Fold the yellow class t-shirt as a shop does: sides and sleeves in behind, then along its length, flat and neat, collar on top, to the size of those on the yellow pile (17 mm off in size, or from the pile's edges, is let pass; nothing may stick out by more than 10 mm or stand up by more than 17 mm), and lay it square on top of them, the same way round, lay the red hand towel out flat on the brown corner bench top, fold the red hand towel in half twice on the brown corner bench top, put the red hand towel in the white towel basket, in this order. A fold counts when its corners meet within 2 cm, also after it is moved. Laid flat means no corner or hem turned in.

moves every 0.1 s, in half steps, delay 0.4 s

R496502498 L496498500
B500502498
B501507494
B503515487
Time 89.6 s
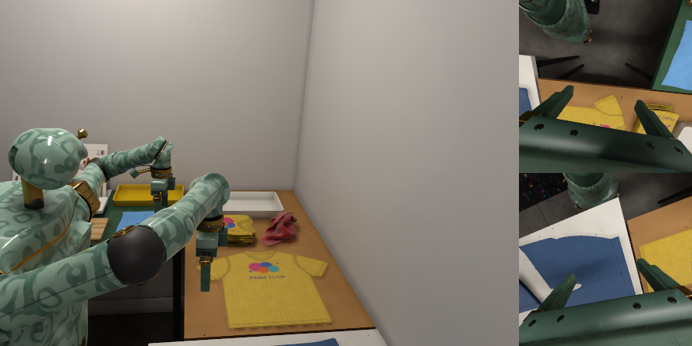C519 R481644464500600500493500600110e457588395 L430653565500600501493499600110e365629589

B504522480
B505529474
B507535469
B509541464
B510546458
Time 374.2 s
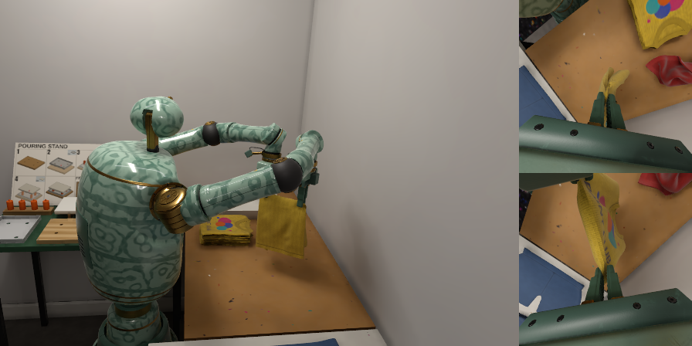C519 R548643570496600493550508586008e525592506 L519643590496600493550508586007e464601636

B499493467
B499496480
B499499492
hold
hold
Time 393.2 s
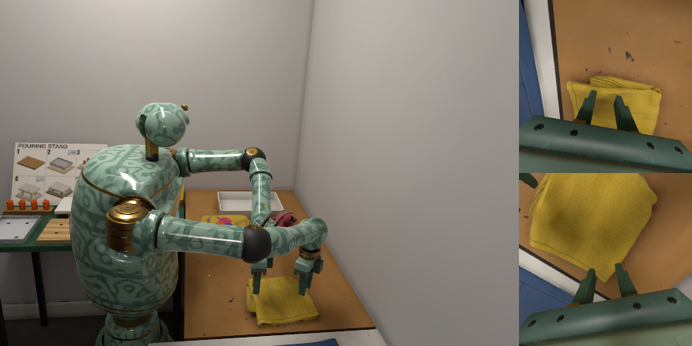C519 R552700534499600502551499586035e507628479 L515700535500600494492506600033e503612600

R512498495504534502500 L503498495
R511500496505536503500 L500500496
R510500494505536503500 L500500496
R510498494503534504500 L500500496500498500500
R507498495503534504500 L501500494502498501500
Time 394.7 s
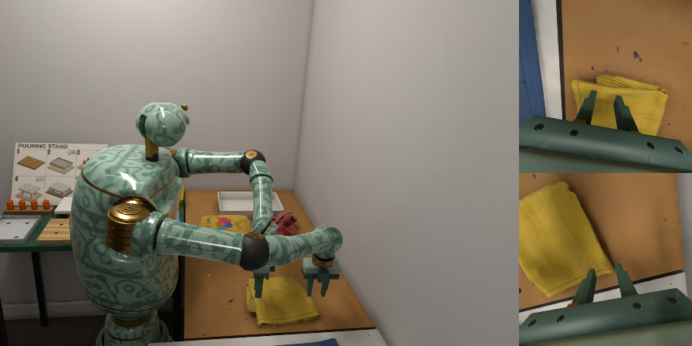C519 R561700529497599513600502508035e507632477 L517700531500600496489504599033e503613595

R498502495500530504500 L504502487502496501500
R498502495500530504500 L504500487
R497500496502530505500 L504502487502496501500
R496500496502532505500 L506502487502496501500
R496502494502532505500 L507502486503496499500
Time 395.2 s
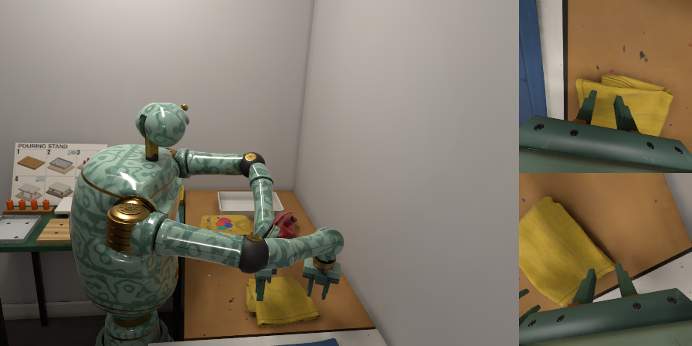C519 R561700528497599515598506482035e507633475 L518701528499600498487502599033e503614590

R496504494500532504500e498514490 L505502485503496499500
R496504496499532506500 L505502485502496501500
R496504494501532507500 L504502487502496501500
R496502494501532507500 L506500487503496499500
R495504493499530506500 L505502485503498499500
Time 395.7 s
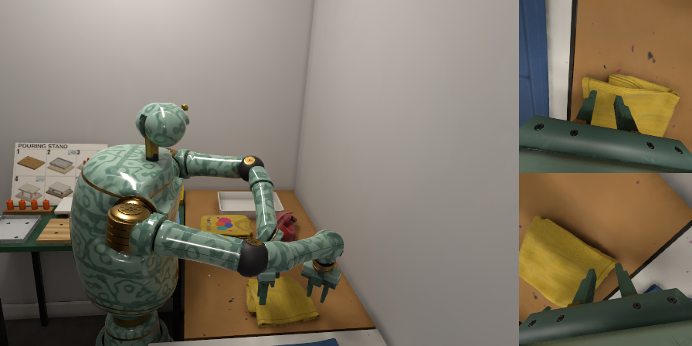C519 R560701526497598517587511452035e506635472 L521702524499600500482500598033e502616584

R496504496499528506500 L505502485502498501500
R496504496502528505500 L505502485502496501500e495516482
R496502496502528505500 L506500487503496499500e496518485
R496502496499526506500 L506500487503496499500e495518487
R496502496499524506500 L505502489502496501500e495518487
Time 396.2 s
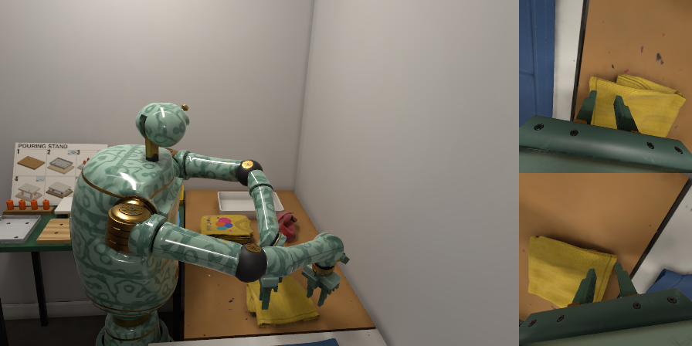C519 R560702525496598518570516430035e506636471 L522702521499600502479497598033e501618580

R496504496500524504500 L505502489502496501500e495518487
R496504496500522504500 L503502490e496518489
R497502496500520504500 L503500490503498499500e495512488
R496500498500516504500 L504500493e495510488
R496502498499514502500 L504500493
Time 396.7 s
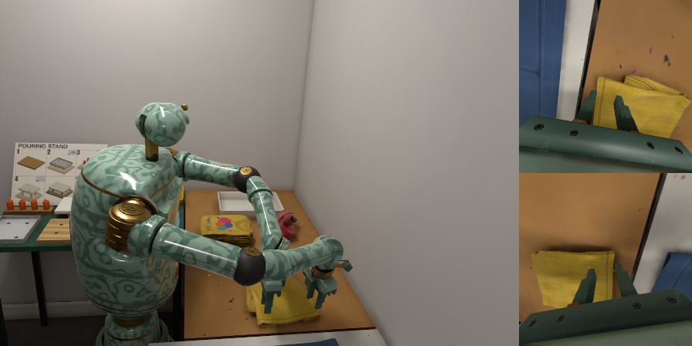C519 R559703524495598519549519415035e505638469 L524703517498600505476495597033e500623576

R498500499499512502500 L503500495500498500500
R496500498501510503500 L501500494
R498500499501506503500
R498500499500504500500 L501500498
hold
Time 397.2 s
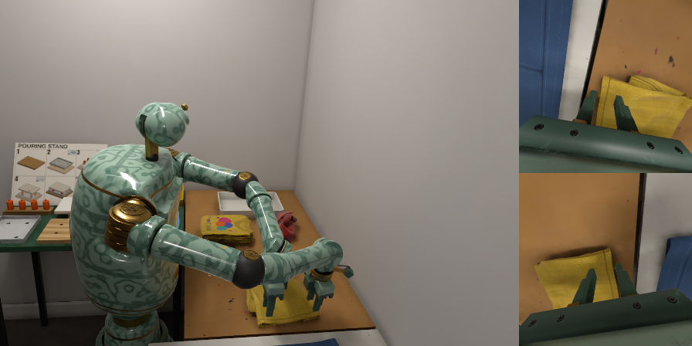C519 R558704523495598520532520408035e505639467 L526703515498600506474493596033e498626573

hold
hold
hold
hold
hold
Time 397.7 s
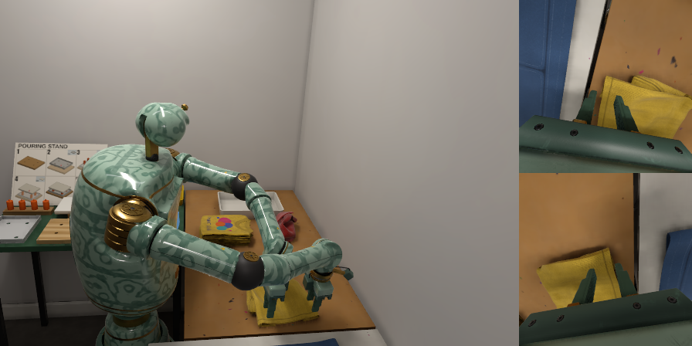C519 R558704523495598520527521406035e505639467 L526704514498600506473493596033e498627571

Re504486500
hold
R500502500e504488502 L499504502
R497510501 L499508502
R499516502 L499516502
R497524501497500501500 L499522502
R499526502 L498526504
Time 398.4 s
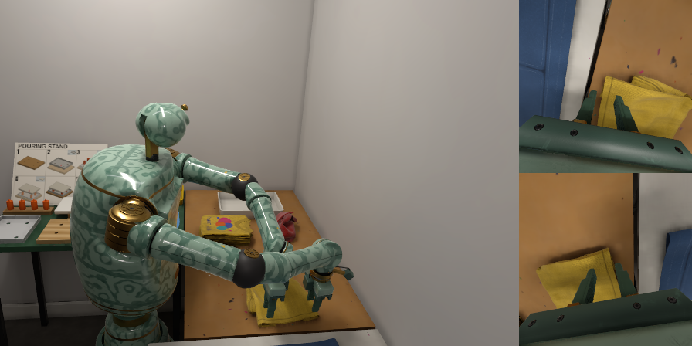C519 R558705522495598520527521406035e505638467 L526704514498600506473494596033e498627572

R498528504498500499500 L498528504
R497526501 L499526502
R497522501 L499522502
R500518500498500499500 L499518502e498522499
R500514500496500498500 L500516500e496524500
